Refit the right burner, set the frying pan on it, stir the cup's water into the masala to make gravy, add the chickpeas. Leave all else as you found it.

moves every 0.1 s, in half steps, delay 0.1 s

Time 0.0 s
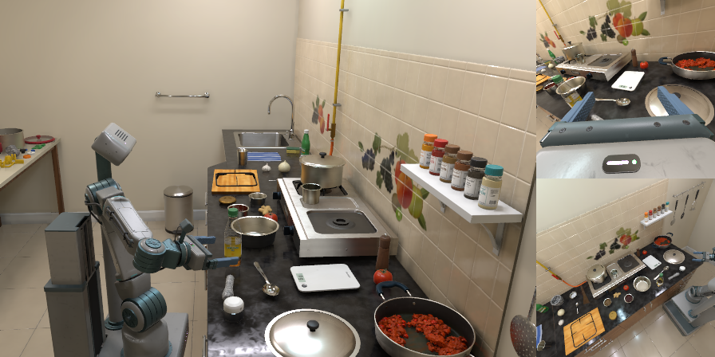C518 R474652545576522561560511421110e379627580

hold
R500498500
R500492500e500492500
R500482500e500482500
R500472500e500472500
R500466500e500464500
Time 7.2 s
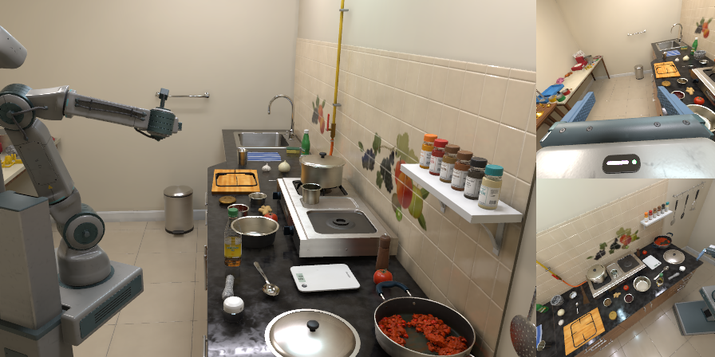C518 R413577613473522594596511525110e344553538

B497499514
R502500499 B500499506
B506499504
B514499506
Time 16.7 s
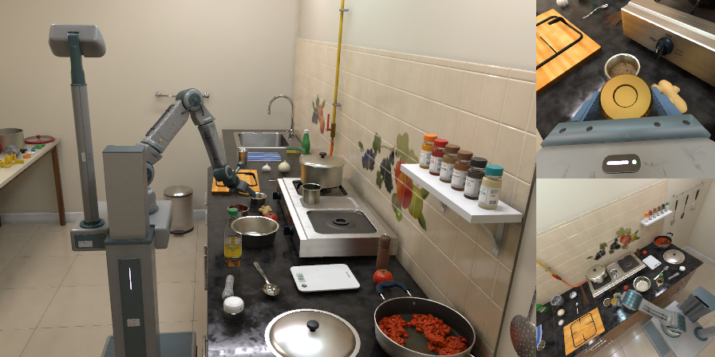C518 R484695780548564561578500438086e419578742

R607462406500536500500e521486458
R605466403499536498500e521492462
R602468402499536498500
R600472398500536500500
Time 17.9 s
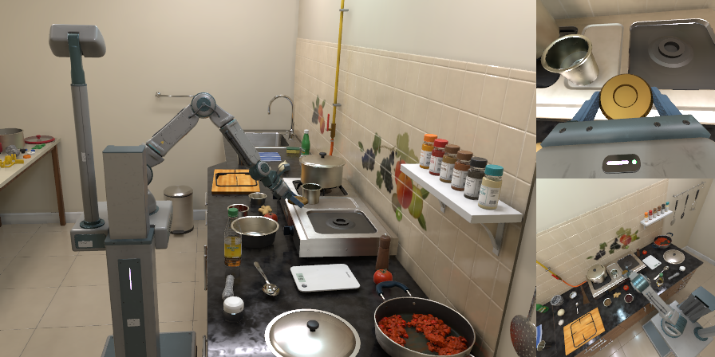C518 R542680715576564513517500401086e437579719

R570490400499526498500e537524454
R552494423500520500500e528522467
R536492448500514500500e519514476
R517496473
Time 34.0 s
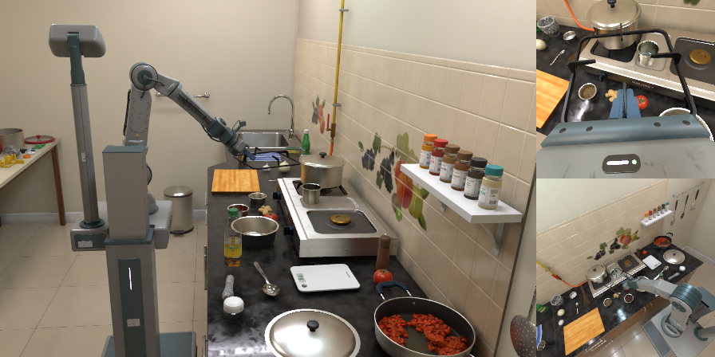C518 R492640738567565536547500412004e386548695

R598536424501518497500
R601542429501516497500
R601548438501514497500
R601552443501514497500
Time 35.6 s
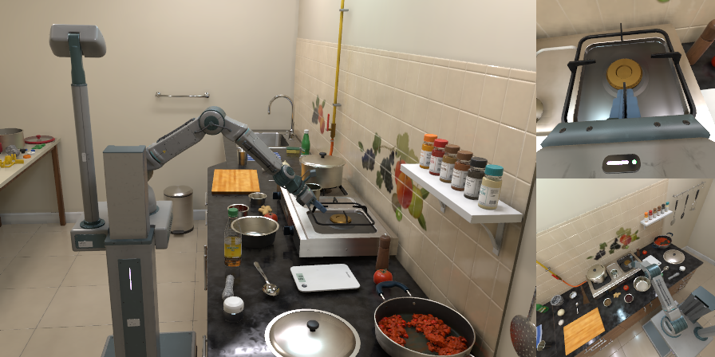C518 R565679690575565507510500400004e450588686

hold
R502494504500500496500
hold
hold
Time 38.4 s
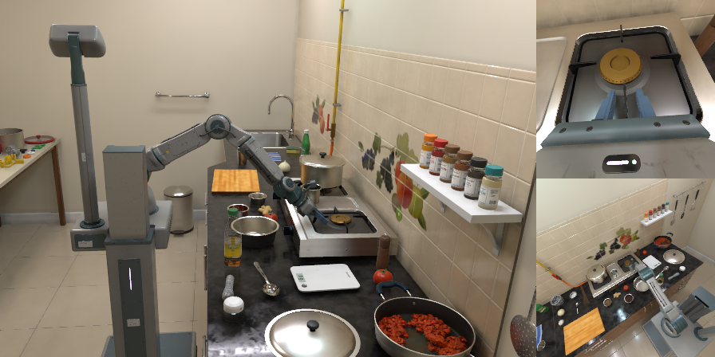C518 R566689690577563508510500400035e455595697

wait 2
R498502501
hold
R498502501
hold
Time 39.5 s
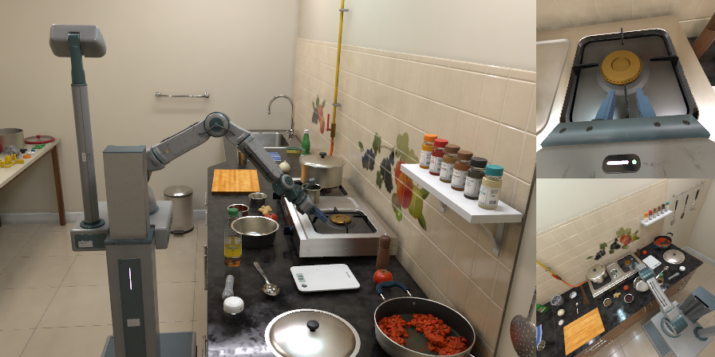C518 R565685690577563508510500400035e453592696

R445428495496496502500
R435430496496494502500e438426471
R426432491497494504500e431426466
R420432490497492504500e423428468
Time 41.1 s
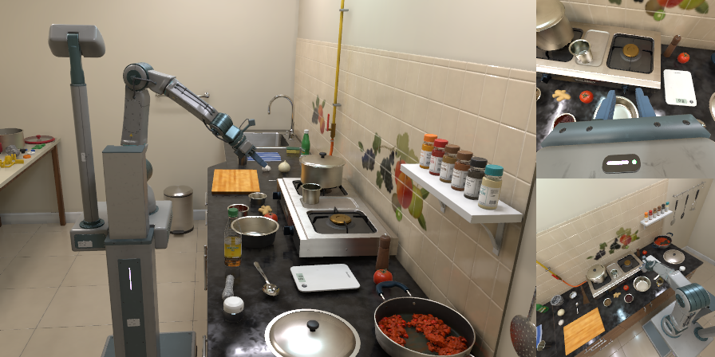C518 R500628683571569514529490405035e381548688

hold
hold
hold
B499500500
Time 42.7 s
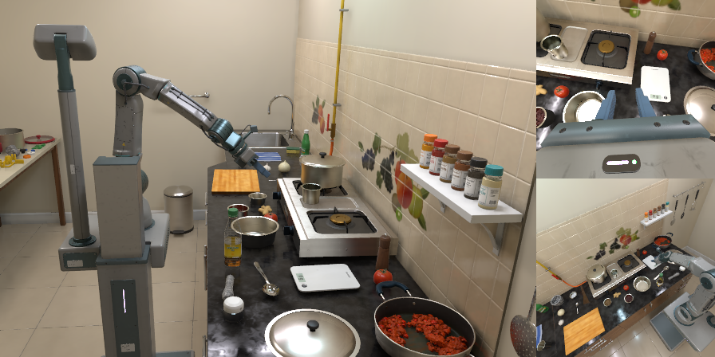C518 R503627645570570515530490405035e384548652

B428500504
B425499504
B423500504
B422500503
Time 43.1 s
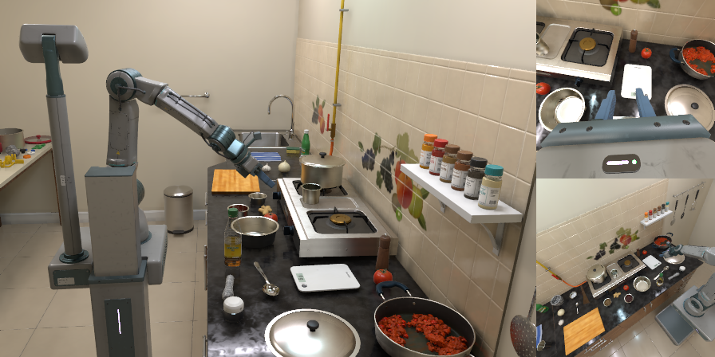C518 R507627618570570516531490406035e388548624

B422500502
B421500504
B421499504
B422499504
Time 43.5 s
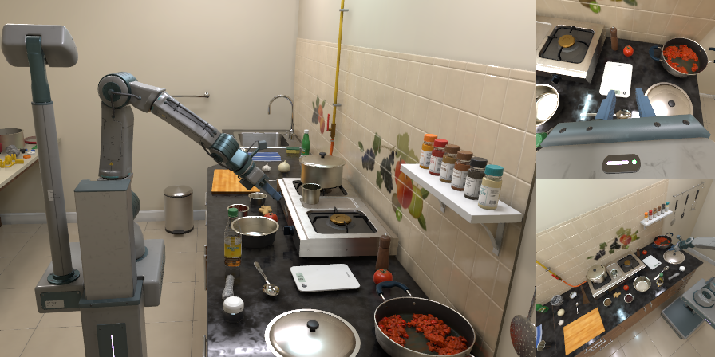C518 R512627587570570516532490406035e392548593

B424499503
B426500501
B428500502
B432500503
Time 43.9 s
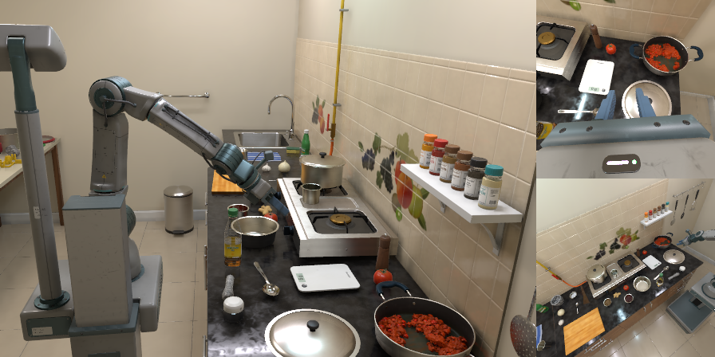C518 R516627558570570517533490406035e397548562

B436500504
B440500503
B444500503
B449500503
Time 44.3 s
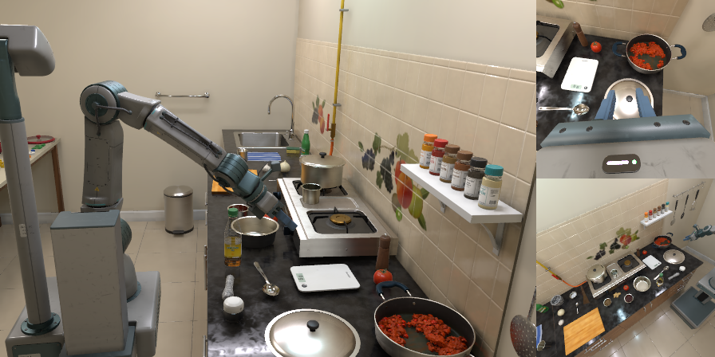C518 R520627534569570517534490406035e401548536

B455500502
B462500502
B468500502
B474500501
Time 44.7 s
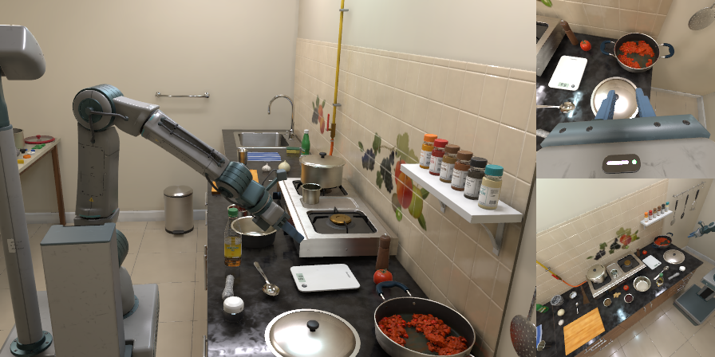C518 R523627517569570518534490407035e404548518

B481500501
B488500500
hold
hold
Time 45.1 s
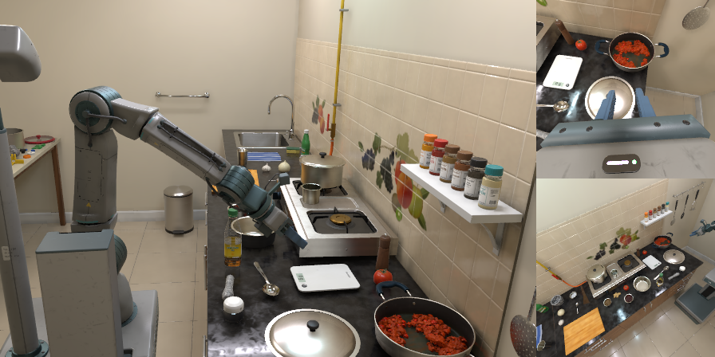C518 R524627510569570518535490407035e405548509

hold
hold
hold
R515506512493494504491
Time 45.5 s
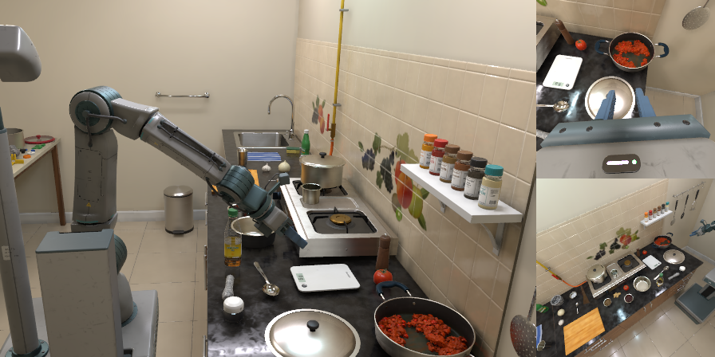C518 R524627511569570518534490407035e405548509

R533512528487486509500
R555520546478478514500
R571526553471470517500
R579536556467464519500
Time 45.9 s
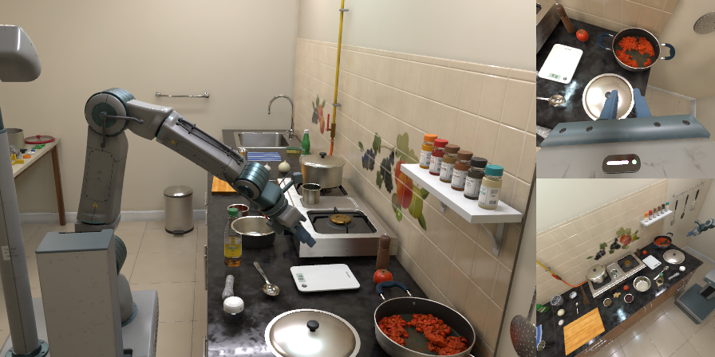C518 R532630517562576517545483413026e413549510

R580546551467462519500
R578560536469460518500
R574568525470456516500
R569580511472454515500
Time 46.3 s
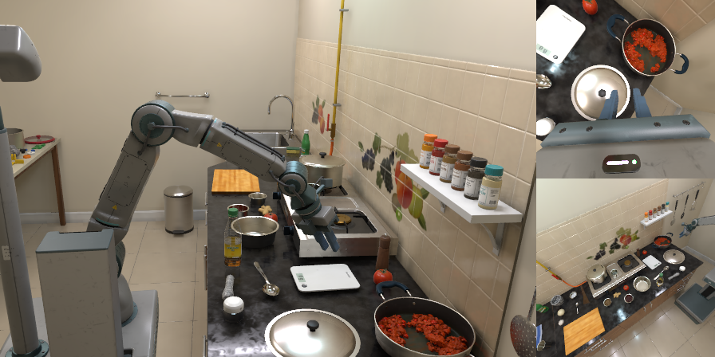C518 R548640526547587513570473434026e436555516

R566586502475452513500e606566499
R563592492478452514500e603574489
R562594486480450513500e599580487
R560598485480450513500e594588490
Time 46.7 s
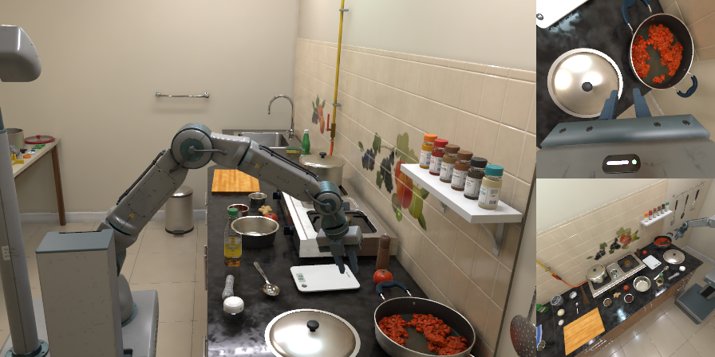C518 R562658526533594511590472466026e458569517

R560598485479450511500e588596492
R556592482480454510500e579600495
R550582483482460509500e568598496
R538564487486470507500
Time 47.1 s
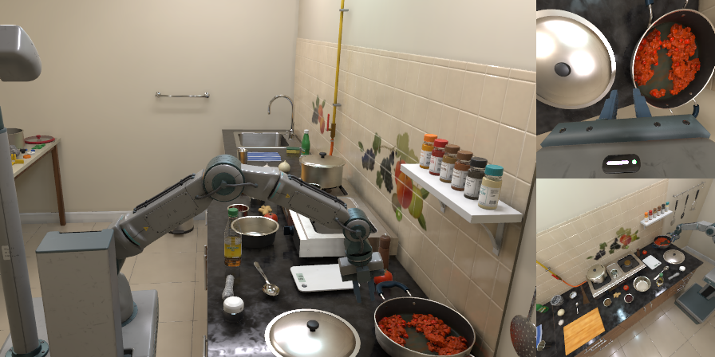C518 R573677522522597506598478502026e476588515

R525544492491478505500
R512520496
R504506498498496501500
hold
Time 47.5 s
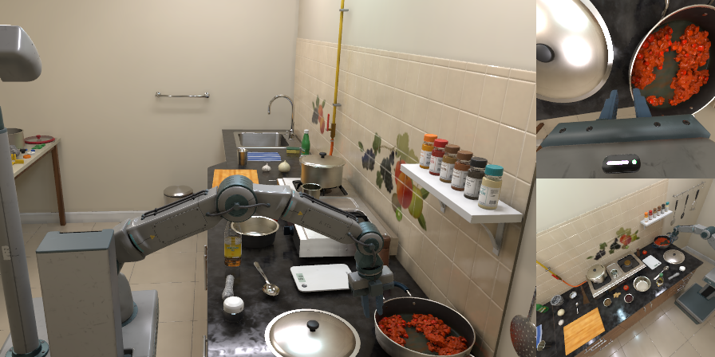C518 R578685521518598503597482515026e484601514

hold
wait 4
R500498500
hold
hold
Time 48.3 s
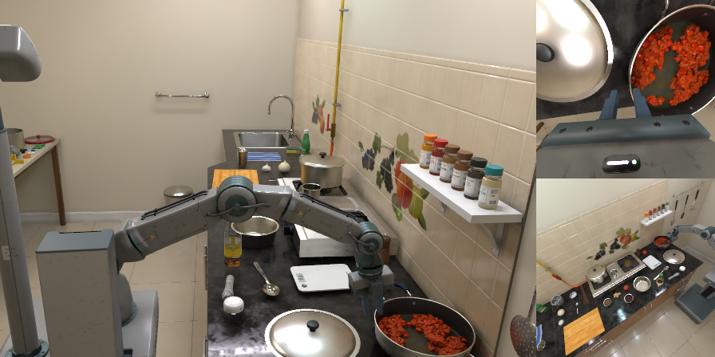C518 R578685521518598503597482516026e484601515

hold
R506508490500490500495
R513518477500480500500
R523530461500468500500
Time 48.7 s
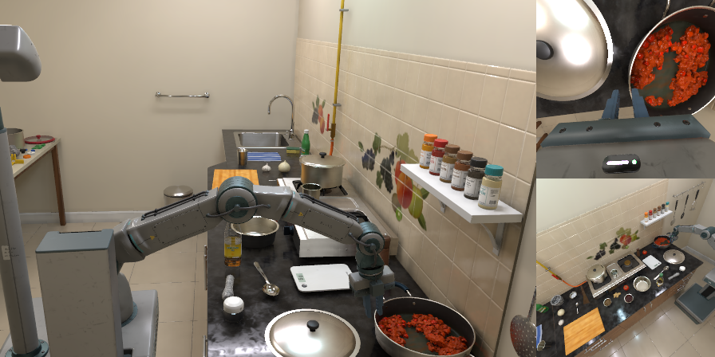C518 R579686520518598504596482520021e484602514

R528534454502460499500
R527538457502462499500
R524538465500468500500
R519540481500480500500
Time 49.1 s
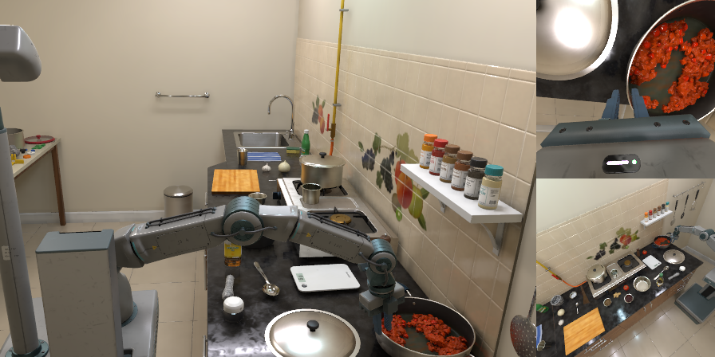C518 R584693511516598508588482543021e488612507

R512544494
R507548501500498500500
R506548503
R507542505
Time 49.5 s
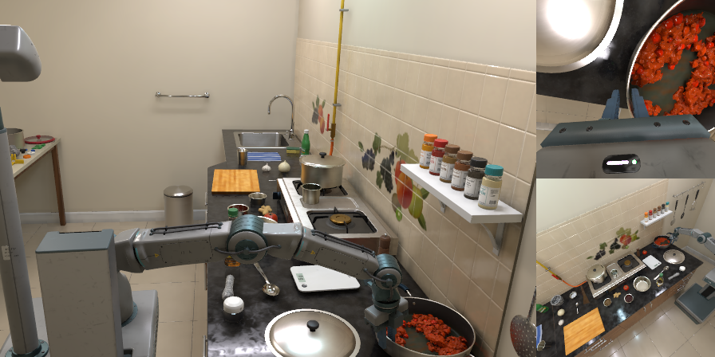C518 R586702510515598509585482549021e491624505

R506536503
R504522503
R501508502500500500479
hold
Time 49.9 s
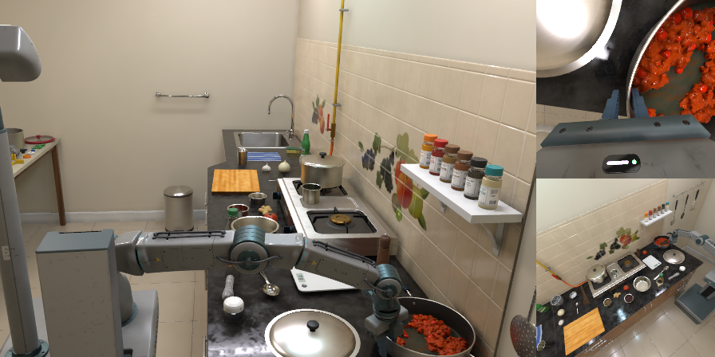C518 R587708510515598509585482549021e493631506

hold
R497500499500500500500
hold
hold
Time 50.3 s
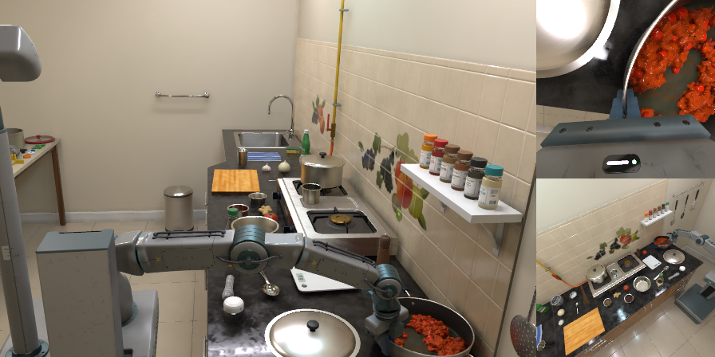C518 R588708510516598509586481548004e492631506

hold
hold
R498480501
R497458499
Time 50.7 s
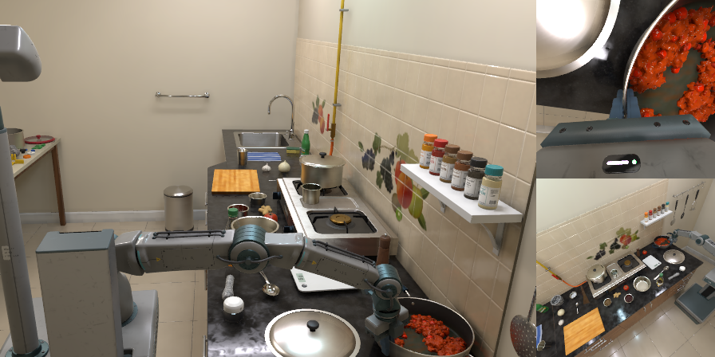C518 R588708510516598509586481548004e492630506

R494434501
R493424504
R476414506505502488500
R451408505
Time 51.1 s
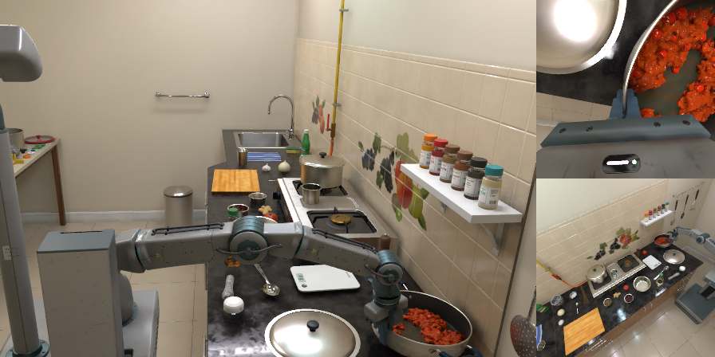C518 R585698511512599507586487549004e492625507

R430412509506504490500
R421420512506504490500e433356483
R413426511505504493500
R411426510505504493500
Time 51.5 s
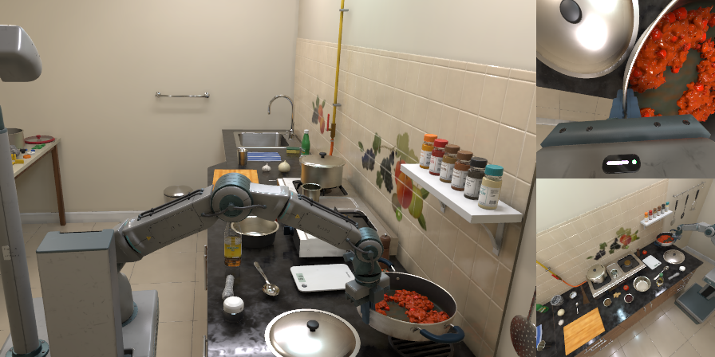C518 R570683512513599507588485546004e482597506

R408426510505504493500
R409428511504506491500
R418434511
R430442509504504491500
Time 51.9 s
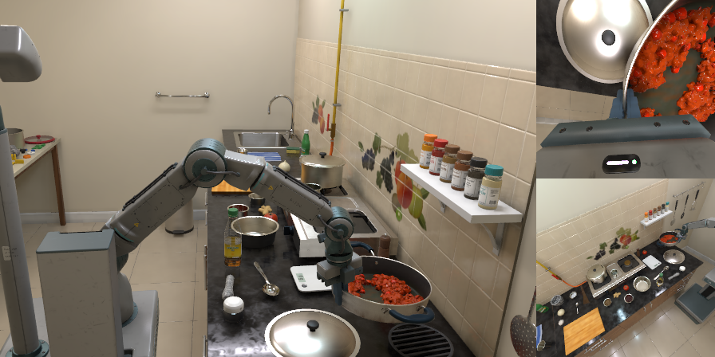C518 R552671514514599506589485543004e466576507

R449454506
R466466504
R484478504
hold
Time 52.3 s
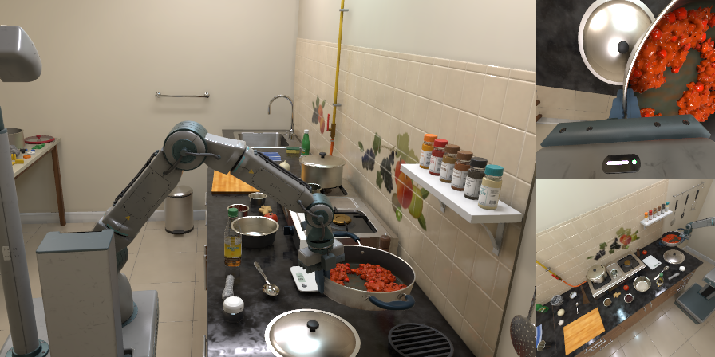C518 R541664515514599506589485542004e455567508

hold
R504490500505502488500
hold
R500490500507500487500
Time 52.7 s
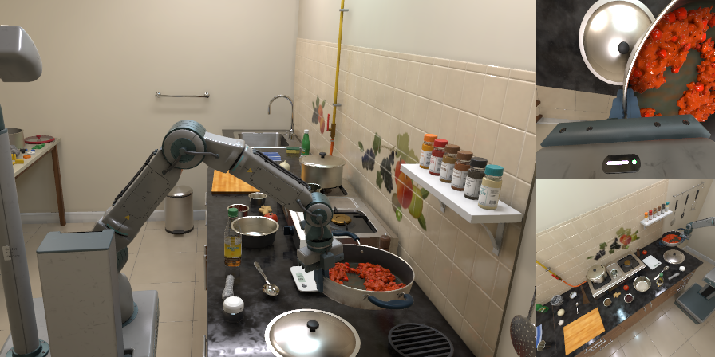C518 R541664515514599506590484541004e454566508

R501492502
R503492501505500488500
hold
R501492502
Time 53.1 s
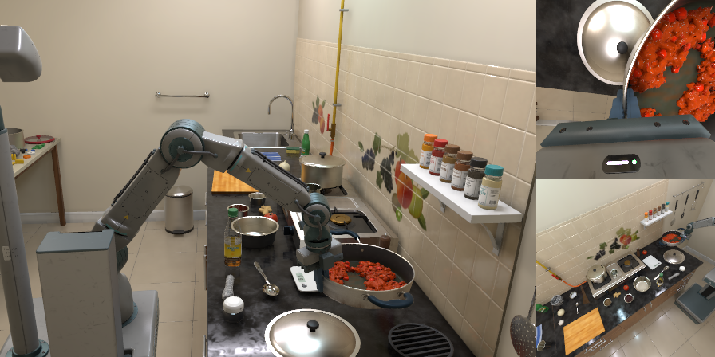C518 R541664515516598507589482541004e453565508

hold
hold
R501492502506500490500
hold
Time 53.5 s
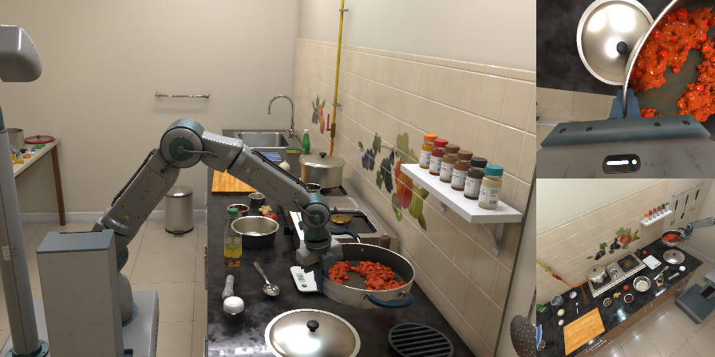C518 R541664515516598507589482541004e453565508

B504500500
B510500500
B519500499
B528500499
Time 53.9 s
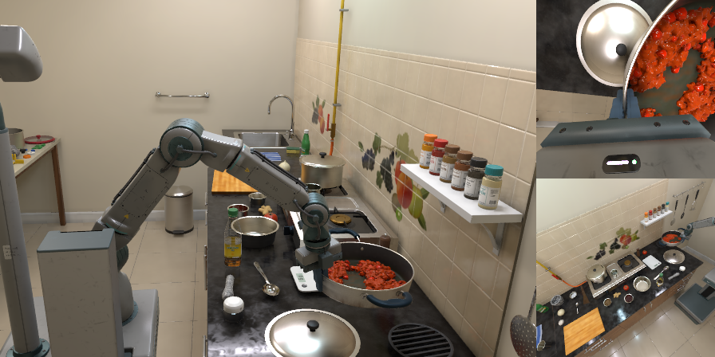C518 R541664517517598508589481541004e453565509

B537500498
B544500498
B551500498
B557500497
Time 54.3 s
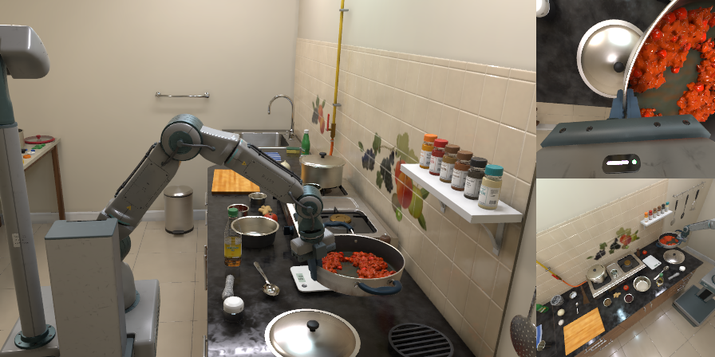C518 R538664532517598508589482541004e451565522

B563500497
B567500496
B571500497
B574500496
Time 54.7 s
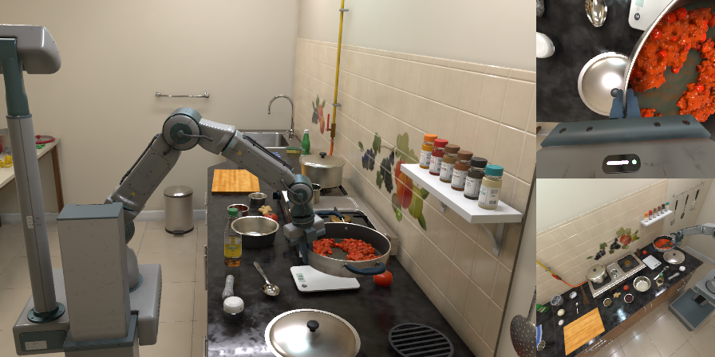C518 R534664556517598508590482540004e447565546

B576500496
B577499496
B577500496
B576500497
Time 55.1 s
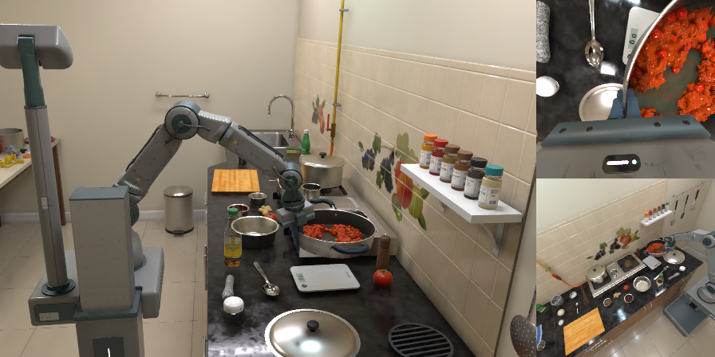C518 R529664585517598507590482539004e442565576

B573500498
B570500497
B566500497
B562500497
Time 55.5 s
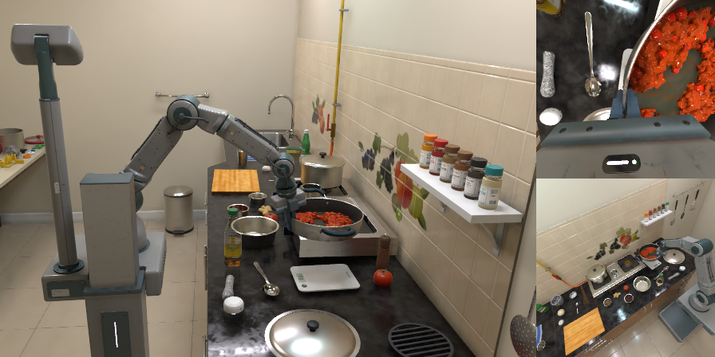C518 R525664613517598507590482539004e437565605

B556500497
B549500497
B541500498
B534500498
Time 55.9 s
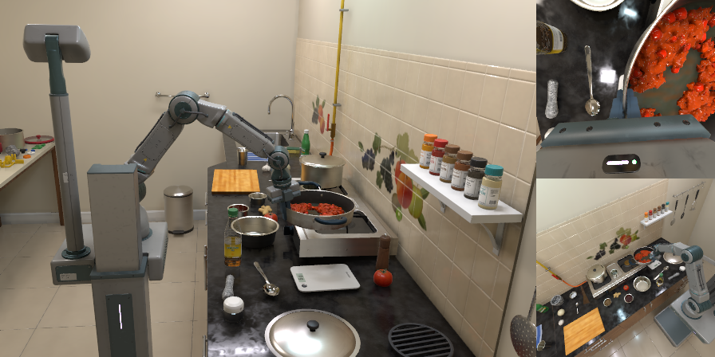C518 R522664634517598507591482538004e434565627

B526500499
B518500499
B509500500
hold
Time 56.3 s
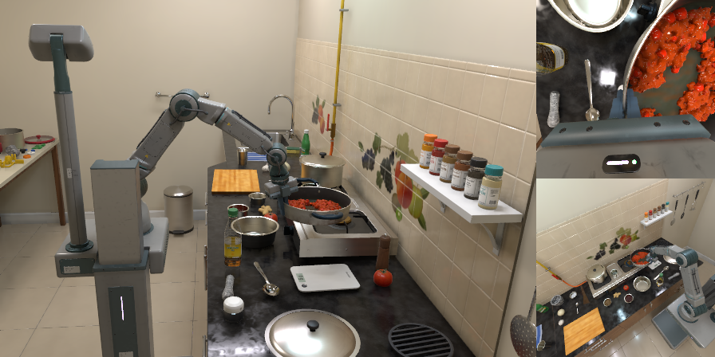C518 R521664643517598507591482538004e433565638

hold
hold
hold
R508492516504502491500 B500500500
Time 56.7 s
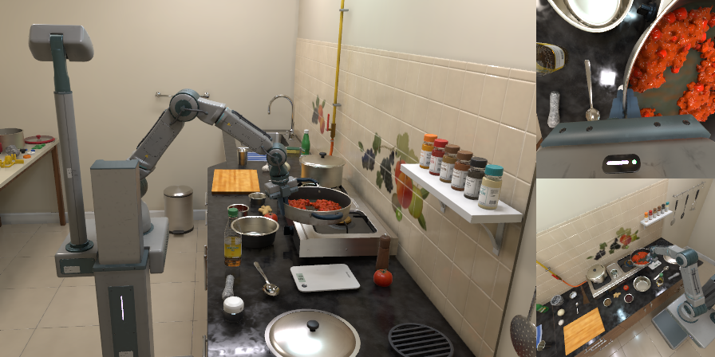C518 R521664643517598507591482537004e433565639

R520492535504504491500
R535494558503506489500
R548494574503508489500
R555492584505510488500
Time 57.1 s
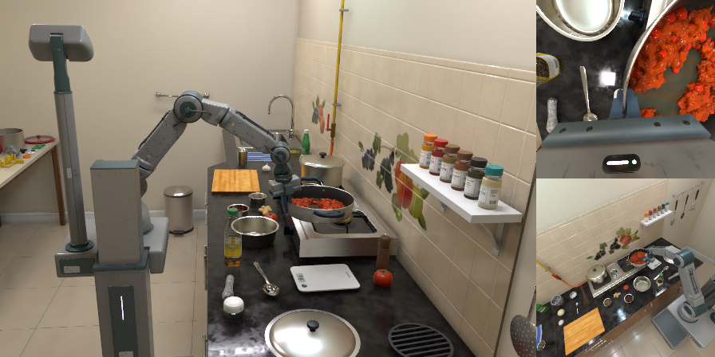C518 R525664651517598506592482534004e435567642

R561492590505512488500
R561492592505514488500
R561494595503514489500
R563496591505514488500e550558548
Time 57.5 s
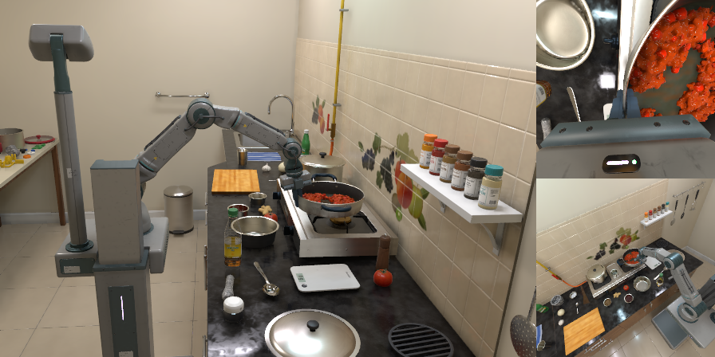C518 R537664669518598505595481524004e443574652

R562498589504516487500e550566548
R557504579504514487500e546562546
R548510565504512487500e539552545
R530522541504506487500e530536532
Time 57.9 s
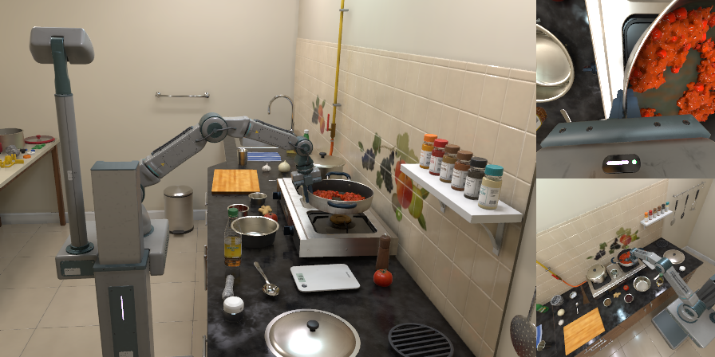C518 R548667686519598503597481513004e452589662

R517532520502504487500e521520518
R507532505e514506509
R503526501e512498505
R502512499e506492503
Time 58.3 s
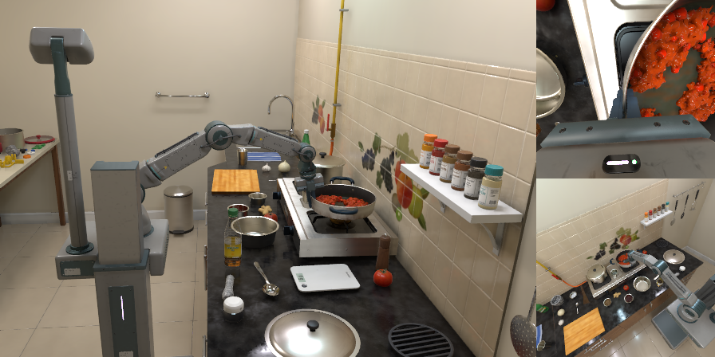C518 R551675690519598503597480511004e457597667

Re504490503
Re503488501
Re503488501
R502490499501500488500e504486503
Re504488503
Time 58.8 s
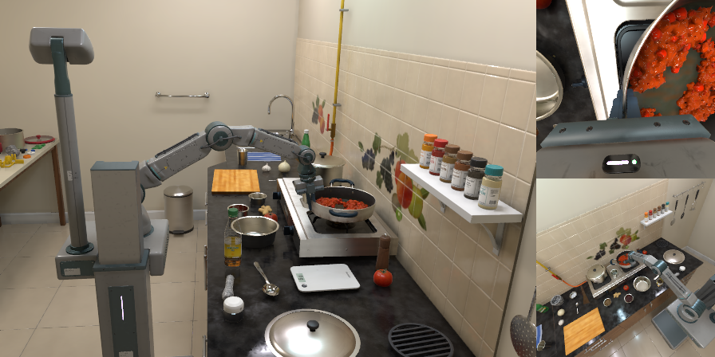C518 R551677690519598503597480511004e457597667

R500490500500500487500e505486502
R501490502e504488503
R501490502501500488500e504490503
Re505490504
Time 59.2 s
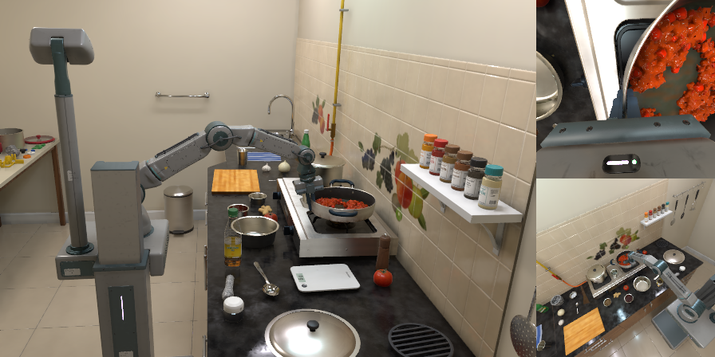C518 R551677690520598502597480511004e457597666

Re505490504
Re505490504
R504488500e508490503
R506488499e506494503
Re505492504
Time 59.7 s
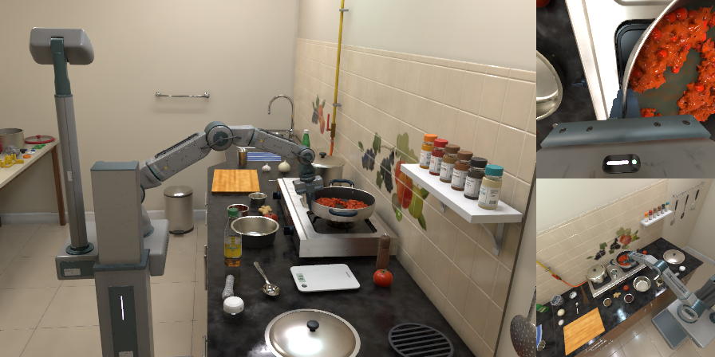C518 R551677690520598502597480511004e457597666

Re503490505
Re503490505
Re503490505
hold
hold
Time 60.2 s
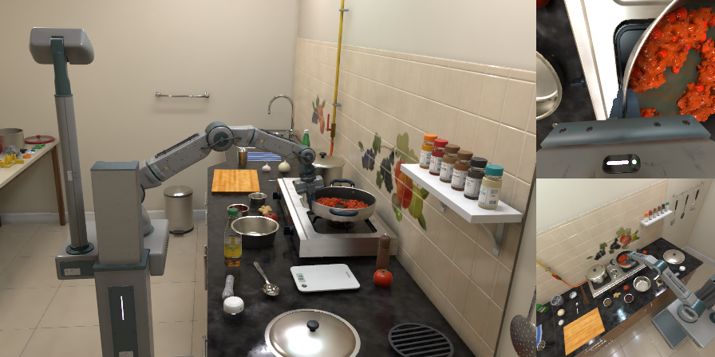C518 R552677690520598502597480511004e457598666

R502492499
R503496501
R503500501
R503502501
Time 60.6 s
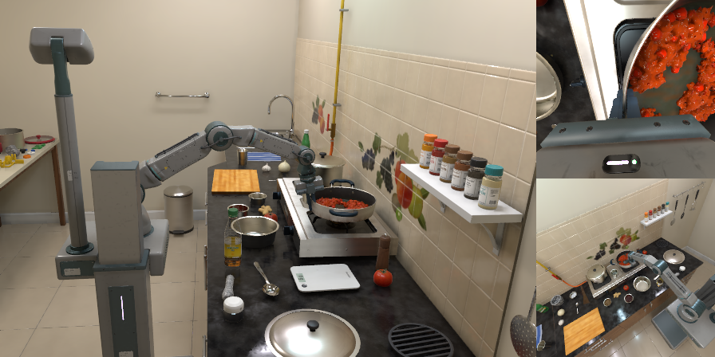C518 R552677690521598502597479511004e457597666

R502504499
R502504499
R503504501
R503502501
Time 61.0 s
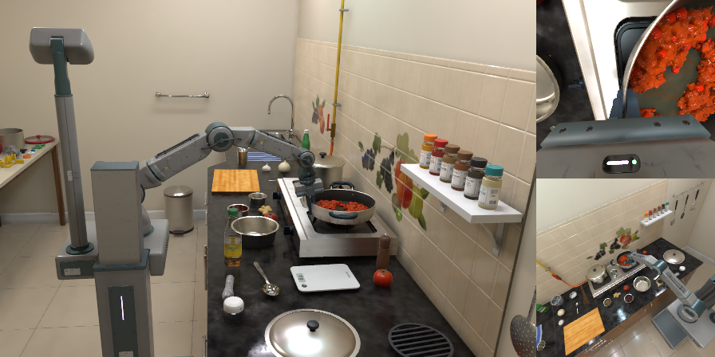C518 R552680689521598502597479511004e458598666

R503502501
R503502501
R502504499
R502508499
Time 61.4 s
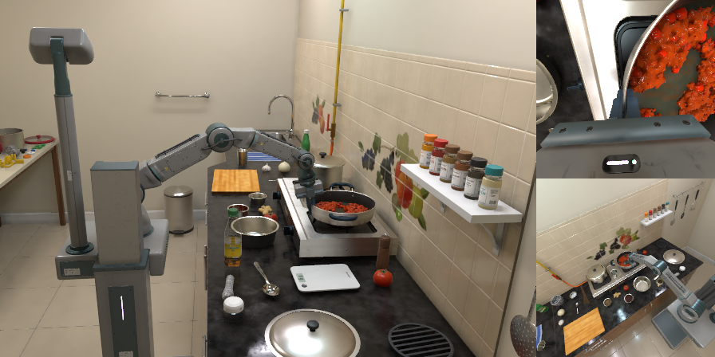C518 R552681690521598502597479511004e458599666

R500494500
hold
hold
hold
